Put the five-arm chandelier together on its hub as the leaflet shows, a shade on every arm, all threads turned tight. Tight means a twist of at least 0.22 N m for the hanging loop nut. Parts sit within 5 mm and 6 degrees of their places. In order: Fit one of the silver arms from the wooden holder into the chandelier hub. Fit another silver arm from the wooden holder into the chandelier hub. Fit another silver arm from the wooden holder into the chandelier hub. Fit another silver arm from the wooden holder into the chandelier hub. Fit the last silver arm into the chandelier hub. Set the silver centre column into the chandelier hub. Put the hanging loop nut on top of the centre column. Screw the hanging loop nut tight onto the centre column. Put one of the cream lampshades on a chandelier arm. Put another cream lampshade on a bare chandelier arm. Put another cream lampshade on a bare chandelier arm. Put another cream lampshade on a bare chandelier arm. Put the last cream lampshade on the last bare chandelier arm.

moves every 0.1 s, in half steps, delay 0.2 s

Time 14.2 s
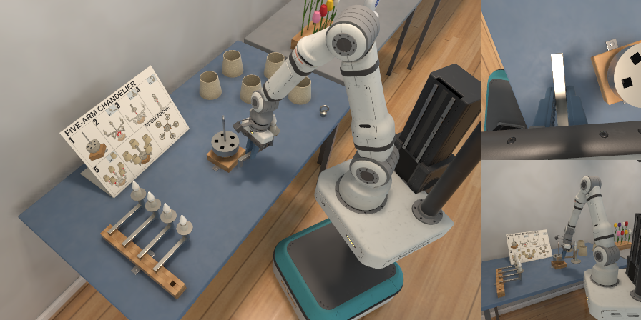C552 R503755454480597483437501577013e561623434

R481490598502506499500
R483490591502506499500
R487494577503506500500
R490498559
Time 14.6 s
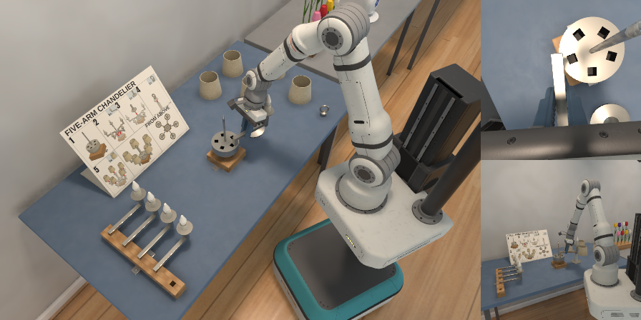C552 R498753476480597484440501580013e558626444

R493500532502502499500
hold
hold
hold
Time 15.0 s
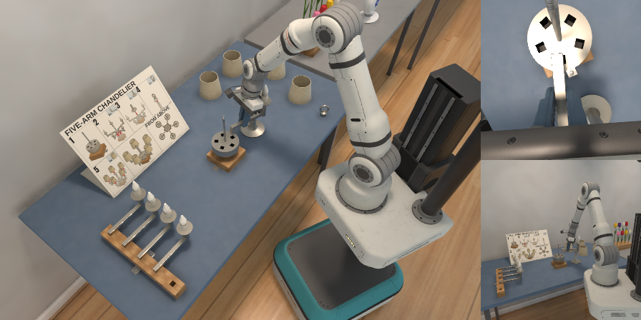C552 R496752487480597485442501582013e556629450

R500506500503500497500
R498512501506500495500
R497514503506500495500
R498514501505498493500
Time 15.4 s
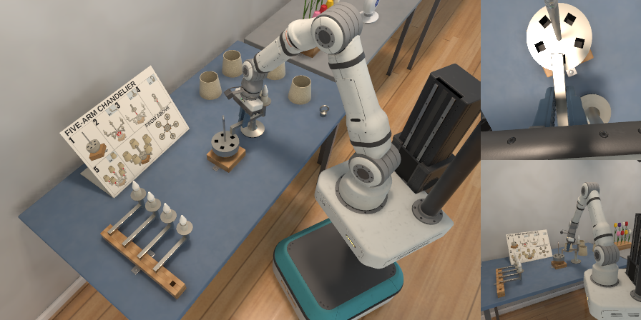C552 R496753486481597487442500582013e556630450

R500516500
R500520500503500497500
R500522500
R500526500
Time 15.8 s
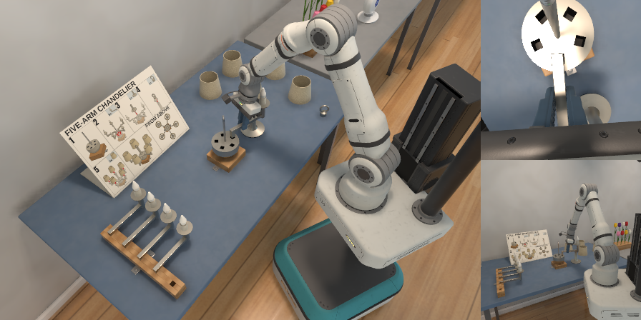C552 R496757487485598490442500581013e553631451

R502530499
R499530498
R499518498
R499506498
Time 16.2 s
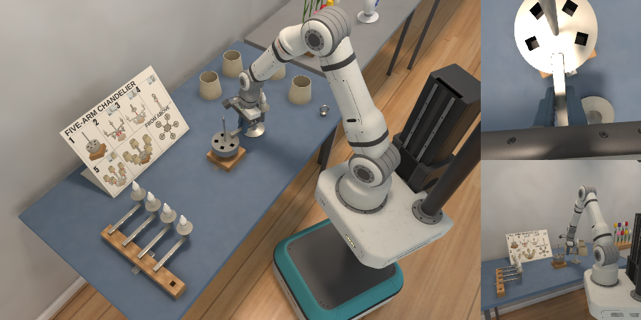C552 R496763487485598491442499581013e550633453

hold
hold
R500500497500500500528
hold
hold
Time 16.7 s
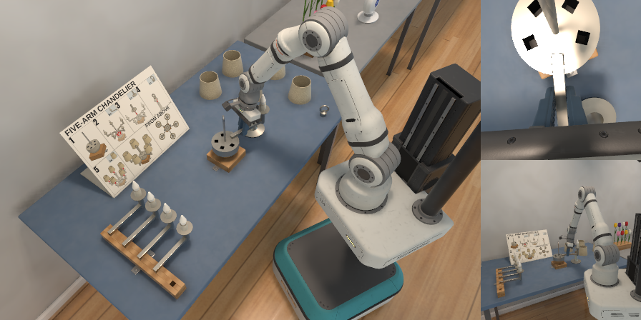C552 R496765487485598490442499581013e549635454

R499500498
hold
hold
hold
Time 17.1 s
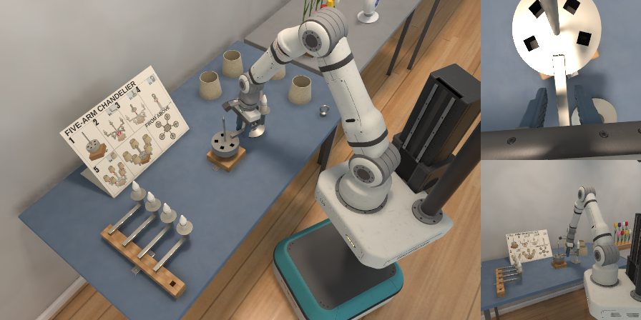C552 R496765486485598490442499581040e549635454

hold
R500488500
R500464500
R498442486498498501500
R494430463498496501500
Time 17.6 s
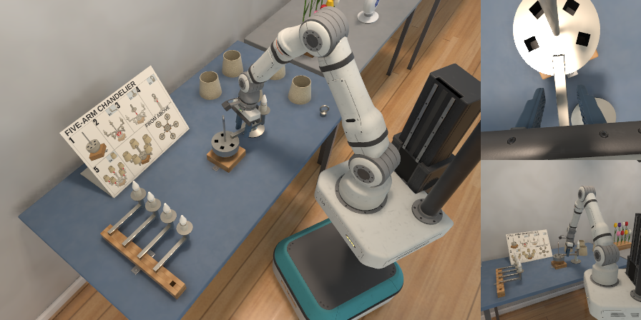C552 R496763486485598490442499581041e550634454

R489434435498494501500
R484448414498492501500
R483464401498492501500
R481476395498494501500
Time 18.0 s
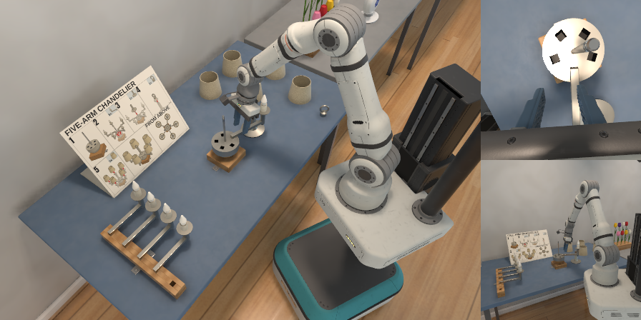C552 R494749476484598489439499579041e556627445

R481484392497494503500
R481490392497494503500
R478492392498494501500
R473492392498494501500
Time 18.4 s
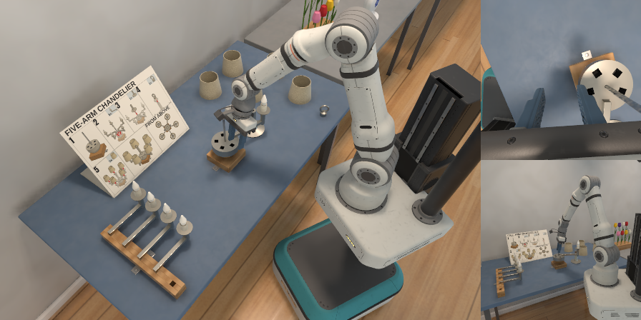C552 R491744453484598487435499576041e560622432

R468494395496496501500
R462492398496496501500
R455492399498494501500
R449494401498494501500
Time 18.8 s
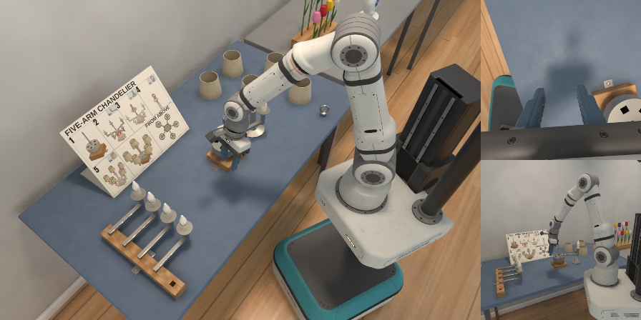C552 R485742430484598486432500574041e561621424

R445494405497494503500
R442492408497494503500
R436492410497494503500
R430494412498494501500
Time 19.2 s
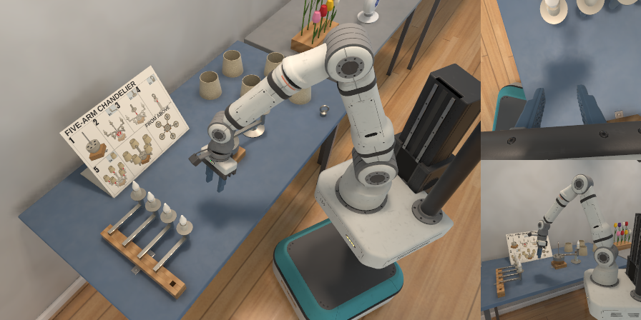C552 R474741408483597484429499570041e555623417

R427496418498494501500
R425498419497494503500
R425506422497494503500
R426520423497494503500
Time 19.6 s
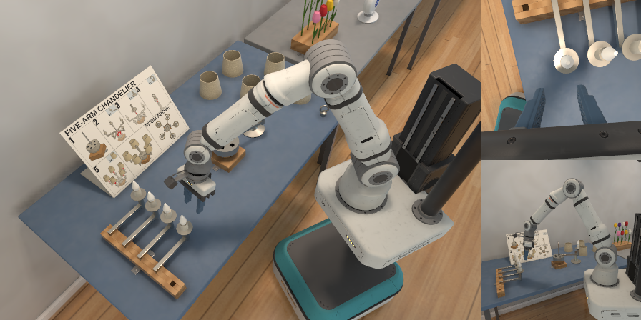C552 R459739389483597483426499567041e546627410

R432540427497494503500
R440560436497492503500
R453578451497492503500
R467592468497494503500
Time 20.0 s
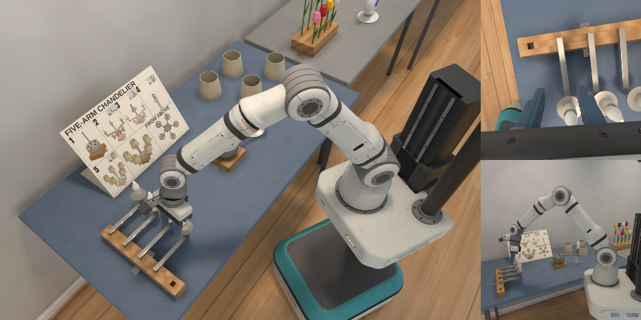C552 R444746372483597480423500563041e532637402

R482588482497494503500
R492572494
R498546501
R501520502
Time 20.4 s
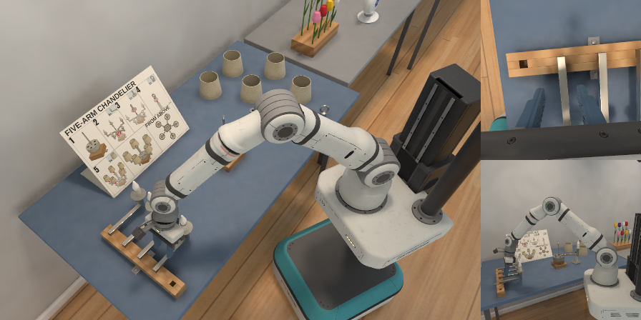C552 R438764365483596478420500559041e520650397

hold
hold
hold
R498524501
R498546501
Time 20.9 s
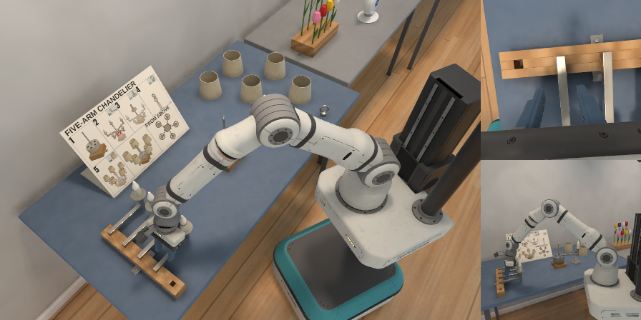C552 R438768365483596477420500559041e517653397

R497554503
R497546503500498500460
R498528501500498500460
R500510500500500500460
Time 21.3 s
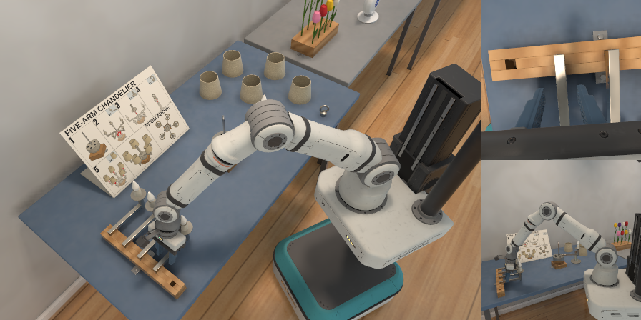C552 R438776365483596478420500559041e514657396

R502498499500502500464
hold
hold
R500500500
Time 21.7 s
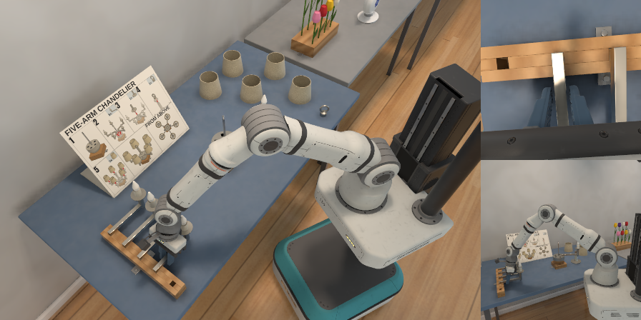C552 R438780366483596478419500559017e512659396

hold
R500496500
R500480500
R500458500500498500500
R500446500500492500500
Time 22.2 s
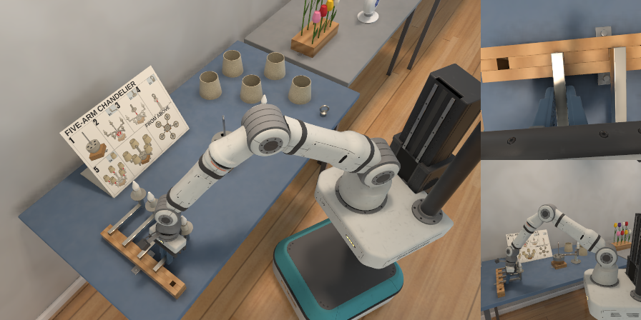C552 R438780366484596478420500559013e512659396

R502440499500484500500
R502424499500466500500
R504404499500448500500
R506394500502440499500
